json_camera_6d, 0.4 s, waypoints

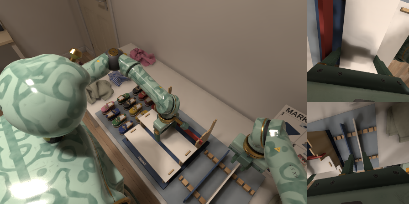R 300 217 581, 2 65 76, 66 56 -50, 26. L 58 144 780, 2 65 76, -75 51 -42, 93. Base. Camera 799, -2 -65 -76
{"right": {"position": [0.300, 0.217, 0.581], "rotation": [0.754, -0.507, 0.418, 0.657, 0.563, -0.502], "gripper": 0.026}, "left": {"position": [0.058, 0.144, 0.780], "rotation": [0.659, 0.559, -0.502, -0.752, 0.510, -0.418], "gripper": 0.093}, "base": [0.000, 0.000, 0.000]}

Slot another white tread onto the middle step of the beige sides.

{"right": {"position": [0.300, 0.217, 0.581], "rotation": [0.754, -0.507, 0.418, 0.657, 0.563, -0.502], "gripper": 0.026}, "left": {"position": [0.057, 0.144, 0.780], "rotation": [0.659, 0.555, -0.508, -0.752, 0.512, -0.415], "gripper": 0.108}, "base": [0.000, 0.000, 0.000]}
